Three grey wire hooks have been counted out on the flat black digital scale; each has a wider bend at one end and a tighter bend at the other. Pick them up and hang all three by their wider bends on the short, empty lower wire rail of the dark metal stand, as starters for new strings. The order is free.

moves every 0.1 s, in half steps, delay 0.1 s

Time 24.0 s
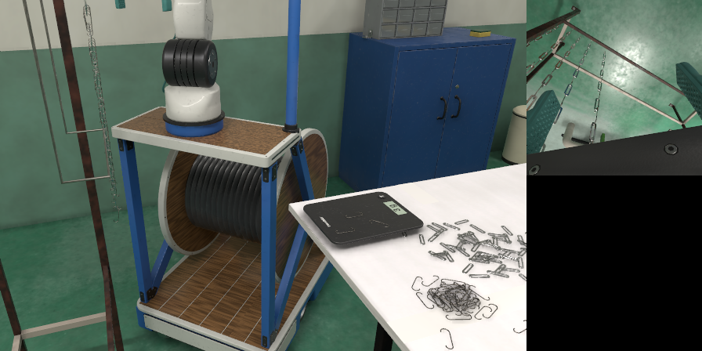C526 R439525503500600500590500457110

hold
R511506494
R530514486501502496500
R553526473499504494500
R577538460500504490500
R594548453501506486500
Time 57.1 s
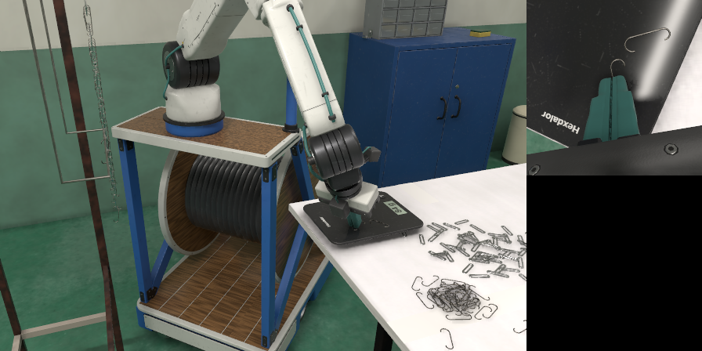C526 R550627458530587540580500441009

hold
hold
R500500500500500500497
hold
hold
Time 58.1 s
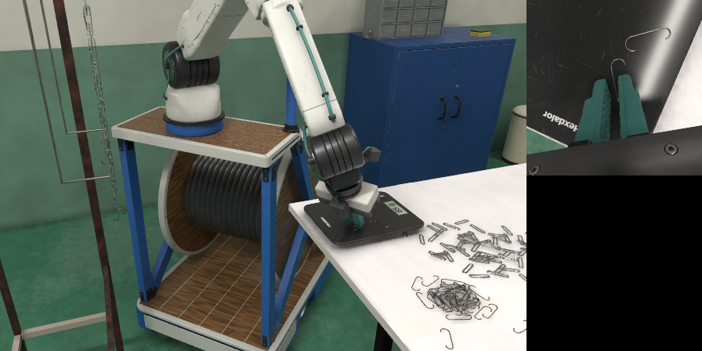C526 R550627458530587540580500441010

hold
R500500502500500500497
hold
hold
hold
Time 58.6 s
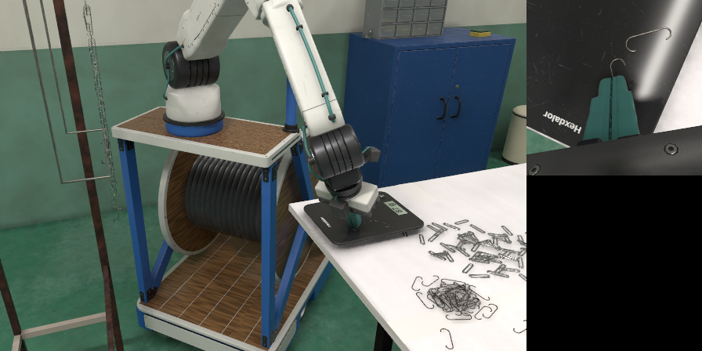C526 R550627458530587540580500441000

hold
R500500500500500500516
hold
hold
hold
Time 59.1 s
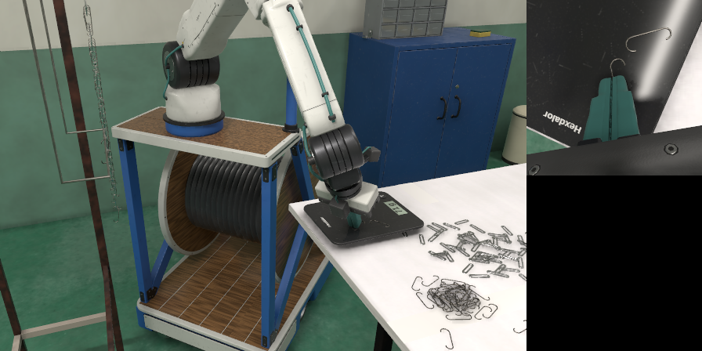C526 R550627458530587540580500441000

hold
hold
hold
hold
R500500500500500500497
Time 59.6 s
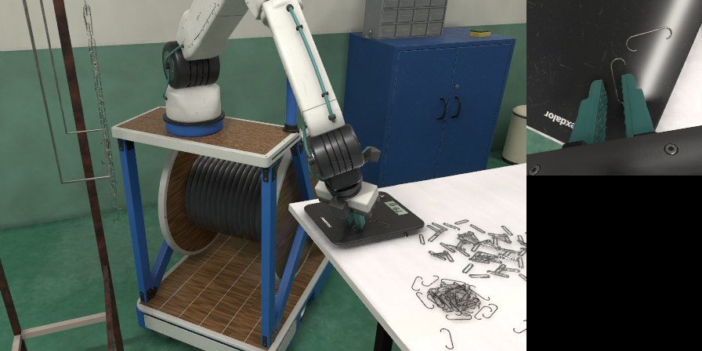C526 R550627458530587540580500441016

hold
hold
R500502500500500500496
hold
R500500500500500500497
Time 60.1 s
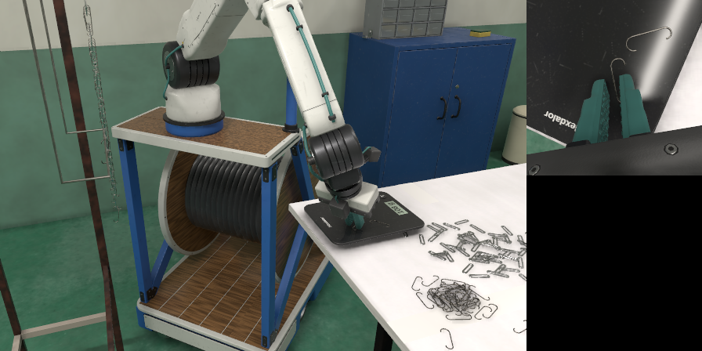C526 R550627458530587540580500441012

hold
R500502500500500500497
hold
hold
hold
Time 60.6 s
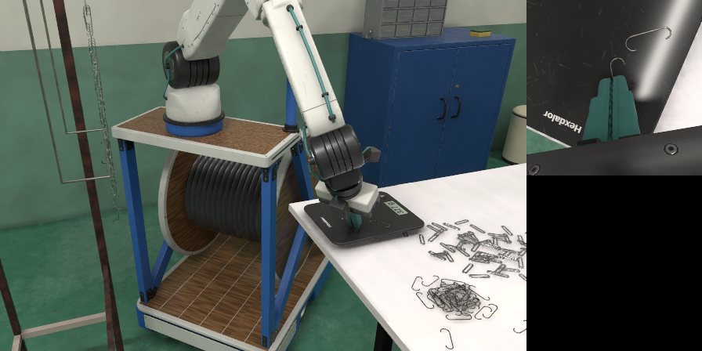C526 R550627458530587540580500441001

hold
hold
hold
hold
R500498500
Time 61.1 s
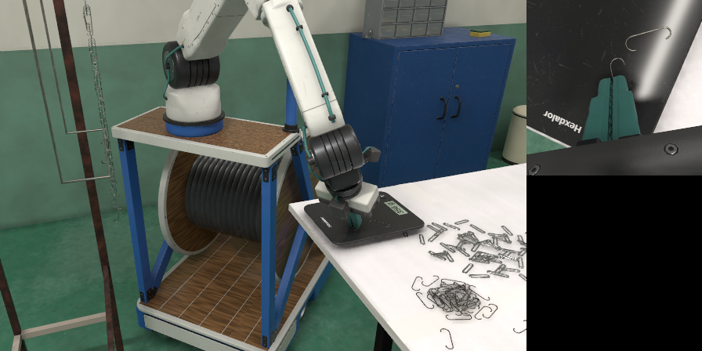C526 R550627458530587540580500441001

R500496500
R500492502
R500488502
R502484500
R500484500
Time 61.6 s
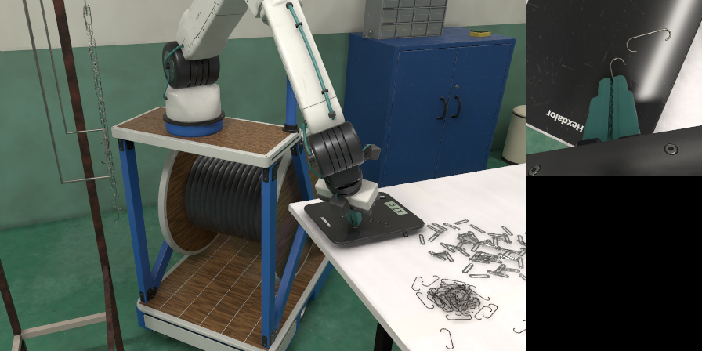C526 R550625458530587540580500441001

R500488500
hold
hold
hold
R500488500
R500474500
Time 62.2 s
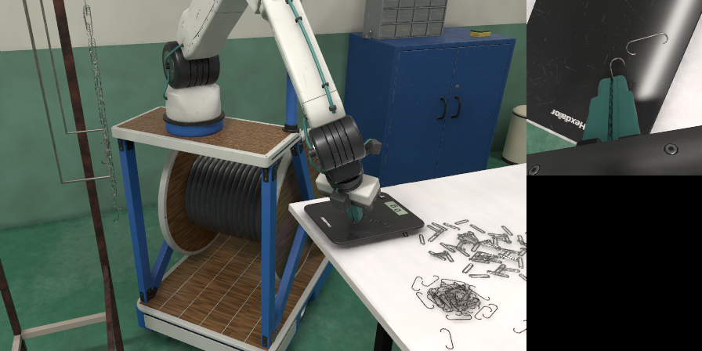C526 R550623458530587540580500441001

R498458500500498502500
R496448499499496506500
R490438500499488512500
R484434498500478520500
R476438497498474526500
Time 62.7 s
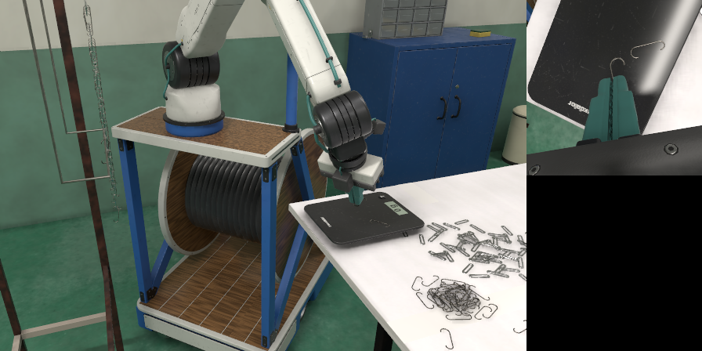C526 R549611458524588541583504444001

R472444496500472527500
R469448493500472527500
R465454490500474527500
R461456489500474527500
R459460489500474529500
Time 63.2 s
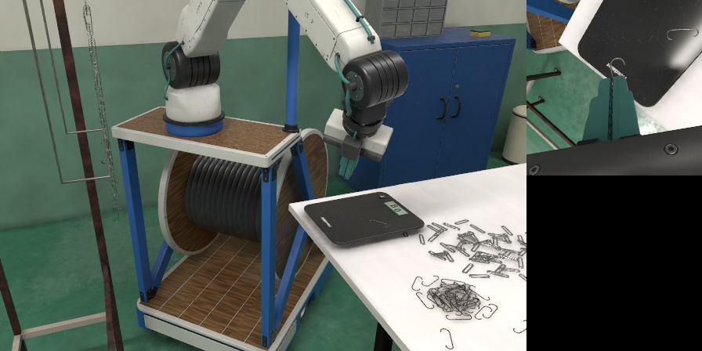C526 R541596456491590542591525466001

R457462489500474529500
R456464486502474527500
R454466486502474527500
R452468485500472529500
R450470485500474529500
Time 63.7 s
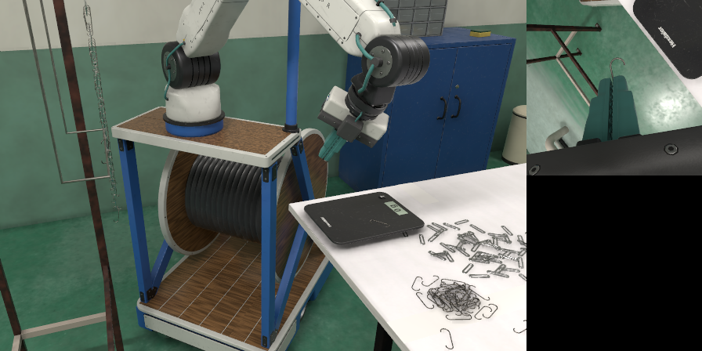C526 R529585452459584536587548488001

R448470484500474529500
R447472482502474529500
R447472482502474529500
R445474480500474529500
R445472480498474528500
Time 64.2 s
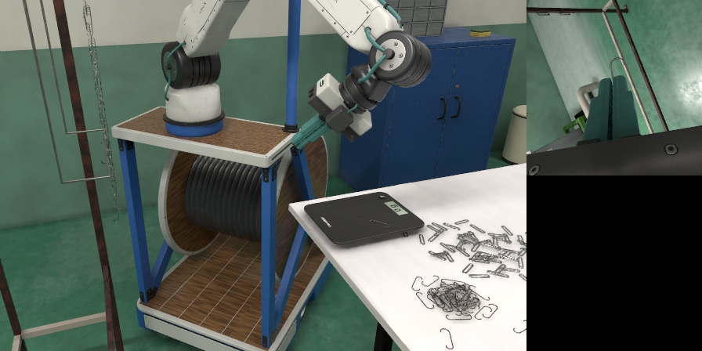C526 R515577448431569523572569509001

R443474479500474529500
R444476477500474527500
R442478477500474527500
R442478477498474528500
R444480477498474528500
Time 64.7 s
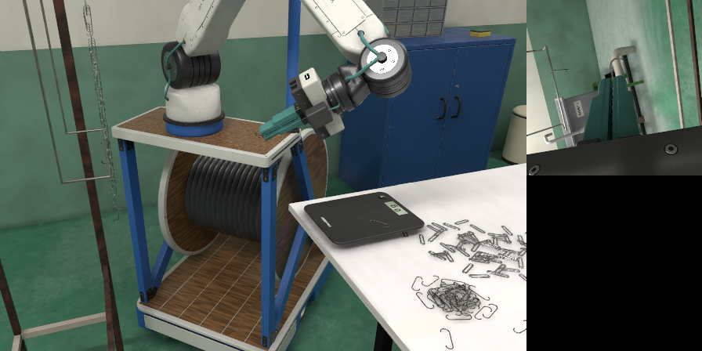C526 R499570441413548503548585523001

R444480477498474528500
R442480475498474526500
R442482475498474526500
R442484475498472526500
R442486475498472526500
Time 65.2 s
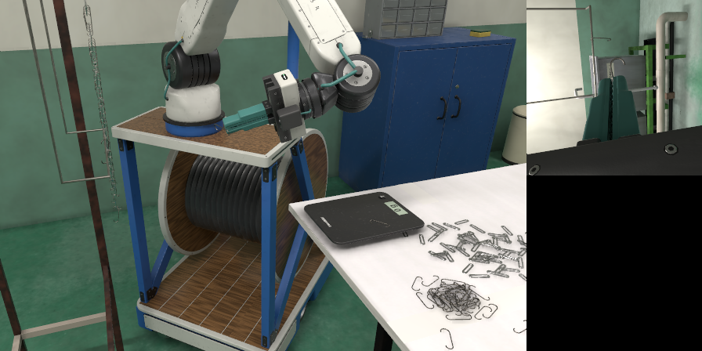C526 R483565435405524480518594529001

R444486475496472526500
R444488475496472526500
R444488475497472524500
R444490473497472524500
R444494475495472523500
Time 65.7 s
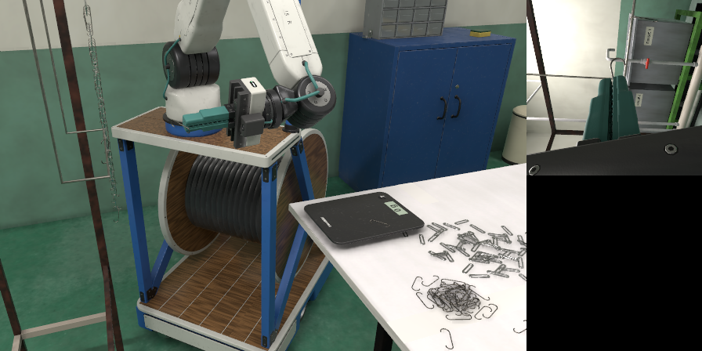C526 R468561427411501455487595527001

R446496476495472523500
R450496477495472523500
R454500477495474521500
R459504481496476518500
R465506484497478514500
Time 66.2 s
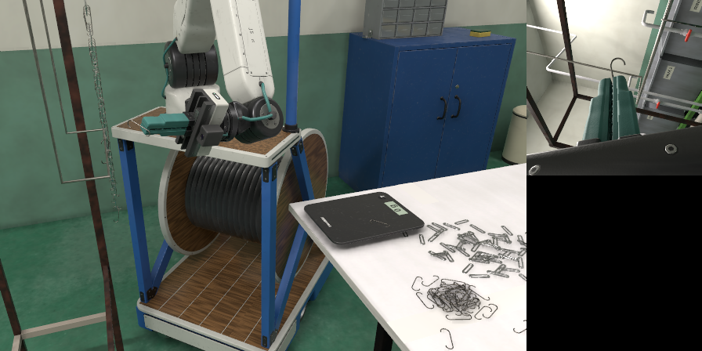C526 R453560421428480434460590516001

R468508487498486510500
R470512489499494506500
R477512491500496502500
R485510495
R494506499
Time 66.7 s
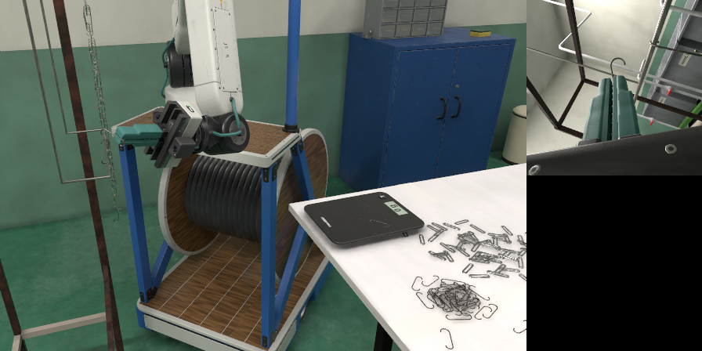C526 R445562417438474426452587509001

hold
hold
R498506500
R497512497
R497514497
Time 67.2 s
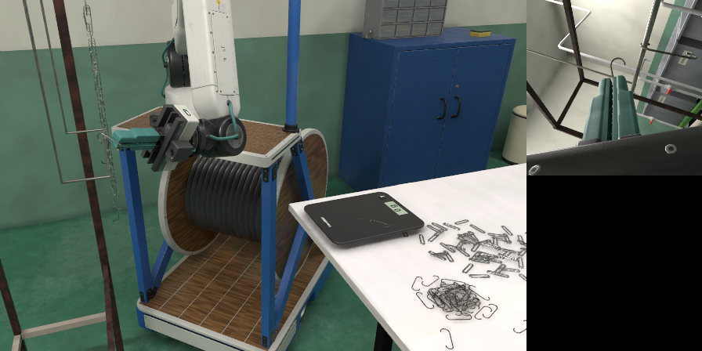C526 R444564416438474426452587509001

R500514500
R502514500
R504514501
R505512503
R505510503
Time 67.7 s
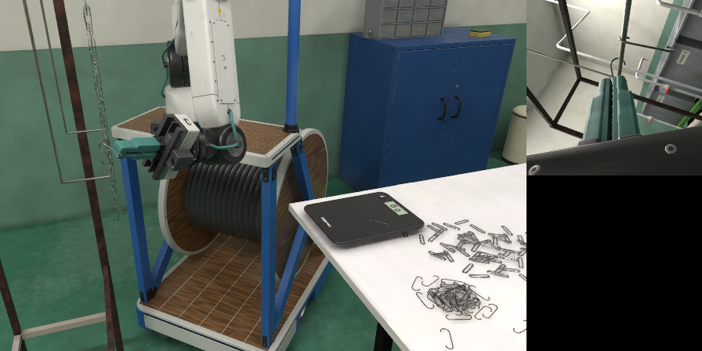C526 R444568416438474426452587509001

R504506501
hold
hold
hold
R500498500500500500515
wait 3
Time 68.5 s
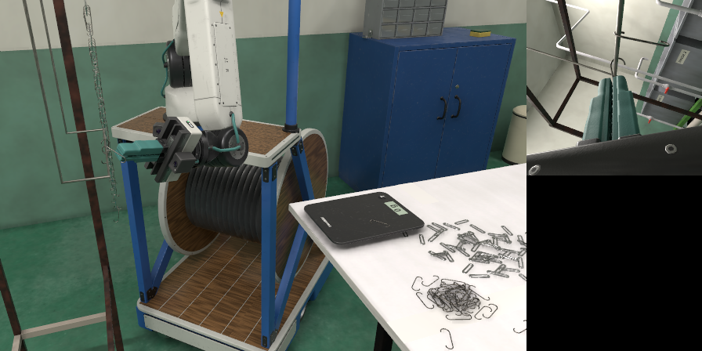C526 R445569417438474426452587509001

hold
hold
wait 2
R515506518
R535512536500502500500
R567514548502508500500
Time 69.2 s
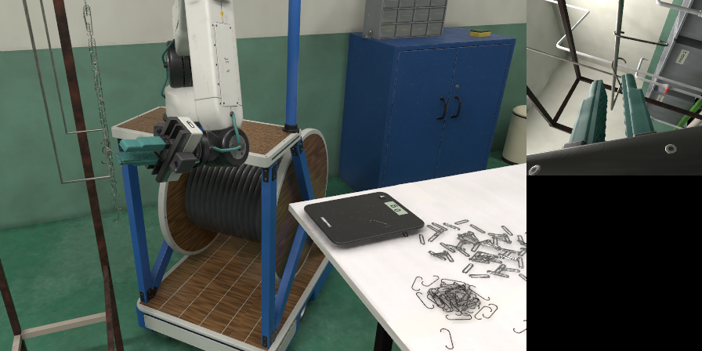C526 R447570419438474426452587509016

R593514551502514498500
R612512551505522495500
R616512550506530493500
R621514547508532492500
R622516543510532490500
